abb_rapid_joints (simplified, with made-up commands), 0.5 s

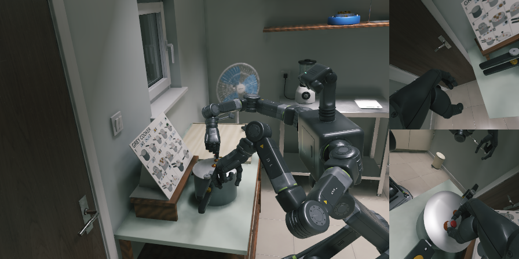R joints 100 52 -88 93 122 -71 -50, 473 -175 196, 0 0 -100, 2 100 0, 9, tips 15 31 124, 15 64 125, 7 45 63, -10 43 56, -22 42 51. L joints 78 49 -35 117 64 -113 47, 459 260 304, 0 0 -100, -100 -2 0, 44, tips 15 -17 124, 24 -76 125, 6 -77 126, -10 -41 66, -21 -39 60. Torso joints 259. Base. Camera 546 1216 911, 2 -93 -38, -100 1 -7
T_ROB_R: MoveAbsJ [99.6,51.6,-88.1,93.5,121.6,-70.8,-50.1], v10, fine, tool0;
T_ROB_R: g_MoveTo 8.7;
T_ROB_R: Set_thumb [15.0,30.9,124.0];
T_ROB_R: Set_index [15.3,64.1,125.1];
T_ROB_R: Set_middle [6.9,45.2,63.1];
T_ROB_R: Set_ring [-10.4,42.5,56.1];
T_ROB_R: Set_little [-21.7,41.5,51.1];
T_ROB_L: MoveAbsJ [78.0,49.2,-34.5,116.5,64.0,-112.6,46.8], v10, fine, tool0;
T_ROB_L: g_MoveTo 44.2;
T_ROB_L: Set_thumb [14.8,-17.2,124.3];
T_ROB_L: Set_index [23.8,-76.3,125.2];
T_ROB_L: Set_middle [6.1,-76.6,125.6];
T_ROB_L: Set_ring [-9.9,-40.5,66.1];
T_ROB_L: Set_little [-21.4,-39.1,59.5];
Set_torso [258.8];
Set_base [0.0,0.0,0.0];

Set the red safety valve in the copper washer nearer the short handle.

T_ROB_R: MoveAbsJ [98.1,51.9,-88.3,94.0,120.8,-69.7,-50.7], v30, fine, tool0;
T_ROB_R: g_MoveTo 0.0;
T_ROB_R: Set_thumb [15.8,43.8,120.2];
T_ROB_R: Set_index [17.1,51.5,121.4];
T_ROB_R: Set_middle [6.9,44.7,63.2];
T_ROB_R: Set_ring [-10.1,42.4,56.2];
T_ROB_R: Set_little [-21.0,40.6,51.9];
T_ROB_L: g_MoveTo 43.9;
T_ROB_L: Set_thumb [14.9,-17.6,124.3];
T_ROB_L: Set_index [23.8,-75.9,125.1];
T_ROB_L: Set_middle [6.1,-76.0,125.6];
T_ROB_L: Set_ring [-9.9,-40.5,66.4];
T_ROB_L: Set_little [-21.5,-39.1,59.9];
Set_base [0.0,0.1,0.0];
